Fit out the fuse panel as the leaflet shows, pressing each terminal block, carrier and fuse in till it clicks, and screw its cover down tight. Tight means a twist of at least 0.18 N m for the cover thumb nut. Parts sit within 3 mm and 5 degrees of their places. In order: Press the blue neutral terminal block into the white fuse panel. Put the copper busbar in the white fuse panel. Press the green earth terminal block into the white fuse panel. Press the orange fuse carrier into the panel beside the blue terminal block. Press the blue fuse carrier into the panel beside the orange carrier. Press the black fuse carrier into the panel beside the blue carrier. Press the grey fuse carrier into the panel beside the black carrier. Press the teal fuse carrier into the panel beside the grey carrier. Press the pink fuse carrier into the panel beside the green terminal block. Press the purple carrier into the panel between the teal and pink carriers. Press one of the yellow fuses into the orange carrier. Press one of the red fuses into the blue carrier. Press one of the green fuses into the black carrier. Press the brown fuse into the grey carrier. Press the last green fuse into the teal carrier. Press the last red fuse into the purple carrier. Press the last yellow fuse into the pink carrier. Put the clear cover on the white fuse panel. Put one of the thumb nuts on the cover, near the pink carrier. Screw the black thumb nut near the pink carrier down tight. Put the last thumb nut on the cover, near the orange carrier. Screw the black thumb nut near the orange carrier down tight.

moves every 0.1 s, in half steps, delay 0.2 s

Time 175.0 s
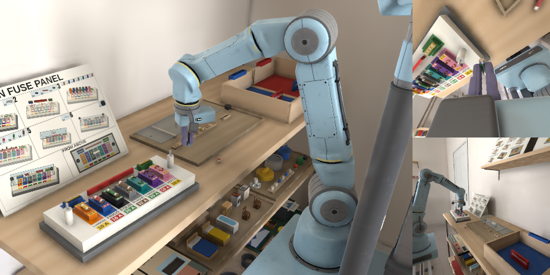C528 R488643501500600501588500548007e556557470

R426478431500470500500
R426482431500470500500
R428494432500470500500
R435514438499472502500
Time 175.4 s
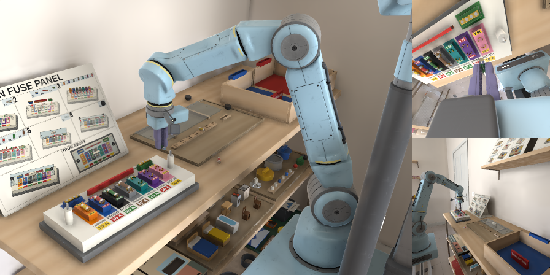C528 R472638485500600501573499568007e547560467

R458548459498482501500
R482572484e463520492
R497566497500498500500
R501542498
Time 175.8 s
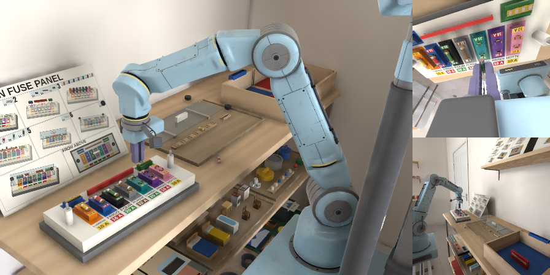C528 R462645475500600500563500577007e539563466

R501524502
R499516502
R500508500
hold
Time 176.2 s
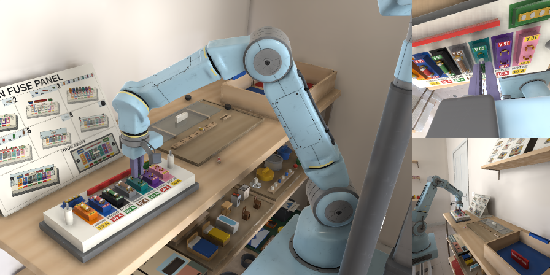C528 R462654475500600500563500578007e535566465

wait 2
R500502500
R498504499
R498508499
R498510499
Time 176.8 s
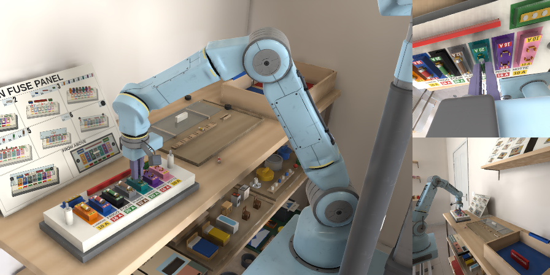C528 R462655475500600500563500578007e534566465

R500510500
R499508502
R499508502
hold
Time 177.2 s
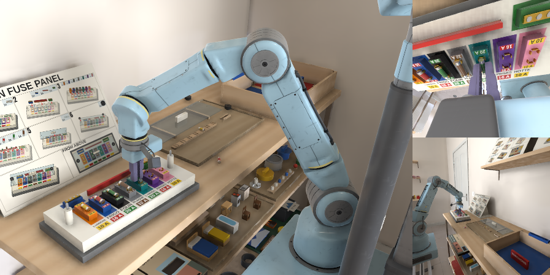C528 R461656475500600500563500578007e534566465

hold
R500518500
R500528500
R502524501
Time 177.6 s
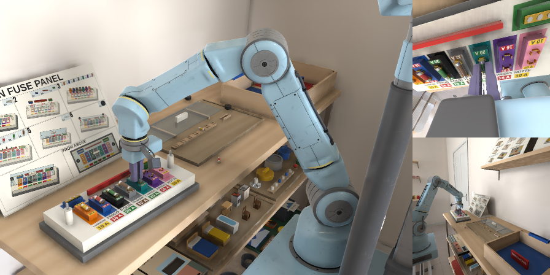C528 R461657475500600500563500578007e533567465

R502522501
R502512501
R502500501
R502498501
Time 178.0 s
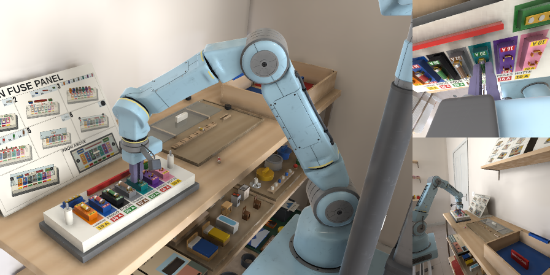C528 R461657475499600501563500578007e533567465

hold
hold
R501498498500500500510
R499498498500500500506
hold
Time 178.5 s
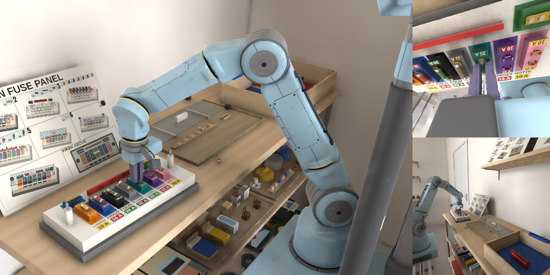C528 R461657475500600500563500578007e533567465

hold
hold
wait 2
R500476500
R500450500
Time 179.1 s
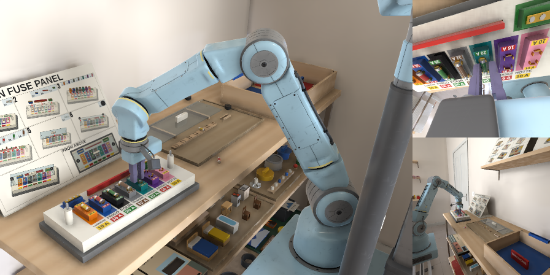C528 R461657475500600500563500578013e533567465

R503422503
R512412510500496500520
R536434533500486500500
R559474554500478500500
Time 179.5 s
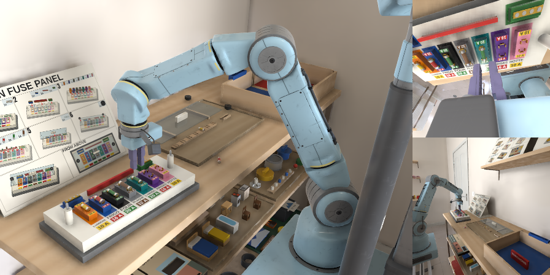C528 R462644475500600500562500578013e537564465

R571508566498474499500
R576526569501472498500
R574532569501472498500
R576532569500472500500
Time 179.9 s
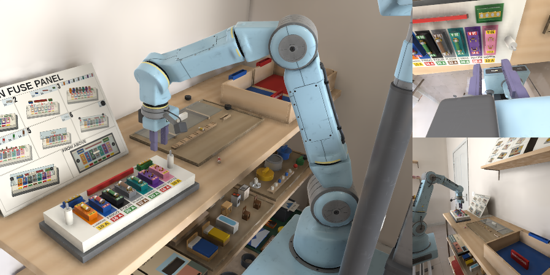C528 R477641490500600500546500589033e551558470

R578534570500472500500
R576534568500472500500
R573532566500472500500
R576532569502472499500
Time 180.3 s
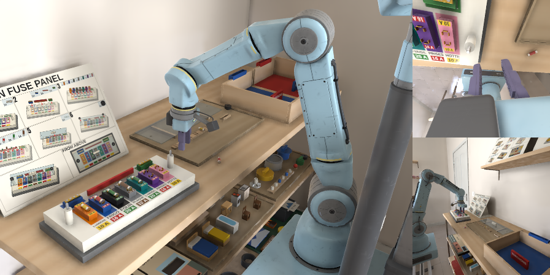C528 R494648505500600499526501597033e558556474

R574534569502474499500
R574534569500474500500
R568536561500476500500
R555540549500478500500
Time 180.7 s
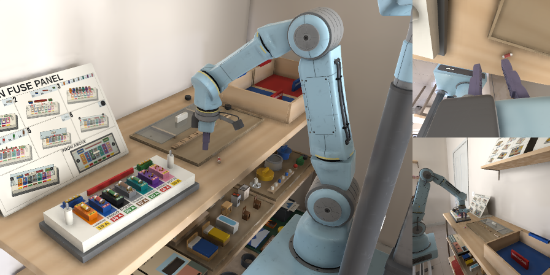C528 R510655520500600500505500600033e562556478

R533544530500486500500
R513544514
R501524502
R500508500
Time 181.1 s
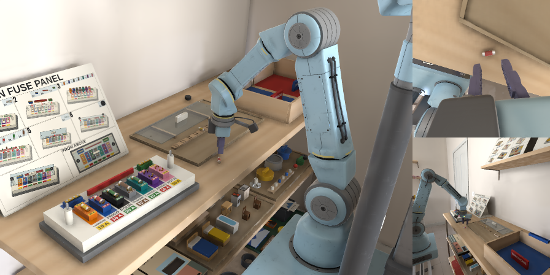C528 R519665527500600499495501600033e560558484

hold
hold
R498510499501502498500
R498522501501504498500
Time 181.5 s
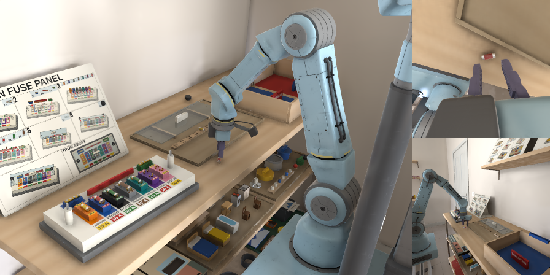C528 R519666528500600500495500600033e559558484

R498526501
R500522500
R499514502
hold
